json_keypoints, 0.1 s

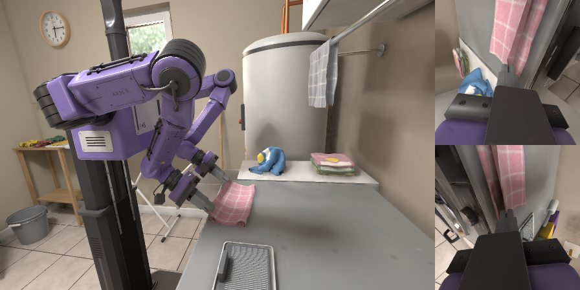R 350 -114 887, 78 -2 -62, 62 0 78, 2. L 365 95 889, 78 -1 -63, -63 1 -78, 2. Base. Camera 508 -629 1222, -22 94 -25, 98 21 -6
{"right": {"points": [256.6, -111.9, 961.5, 343.4, -114.3, 878.0, 357.2, -114.4, 895.2]}, "left": {"points": [271.5, 95.9, 964.5, 357.9, 94.9, 880.5, 371.6, 94.6, 897.5]}, "base": [0.0, 0.0, 0.000]}

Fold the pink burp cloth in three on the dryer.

{"right": {"points": [254.2, -112.5, 958.0, 341.5, -114.9, 874.8, 356.7, -115.1, 894.5]}, "left": {"points": [268.6, 96.3, 961.3, 356.0, 95.3, 878.2, 370.7, 95.0, 897.1]}}
